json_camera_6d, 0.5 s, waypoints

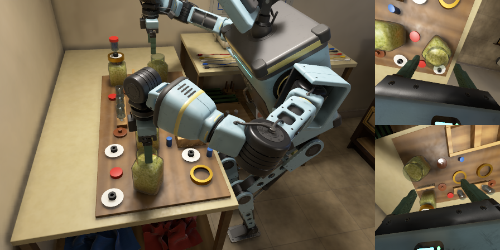R -154 -345 1170, -6 77 64, 21 63 -75, 110. L -117 64 779, -5 77 64, 21 63 -75, 85. Base. Camera 735, 5 -77 -64
{"right": {"position": [-0.154, -0.345, 1.170], "rotation": [0.977, -0.090, 0.193, 0.206, 0.633, -0.746], "gripper": 0.110}, "left": {"position": [-0.117, 0.064, 0.779], "rotation": [0.977, -0.097, 0.191, 0.209, 0.632, -0.746], "gripper": 0.085}, "base": [0.000, 0.000, 0.000]}

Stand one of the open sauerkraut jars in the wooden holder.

{"right": {"position": [-0.154, -0.345, 1.170], "rotation": [0.977, -0.091, 0.193, 0.206, 0.633, -0.746], "gripper": 0.110}, "left": {"position": [-0.121, 0.094, 0.805], "rotation": [0.977, -0.097, 0.191, 0.209, 0.632, -0.746], "gripper": 0.085}, "base": [0.000, 0.000, 0.000]}
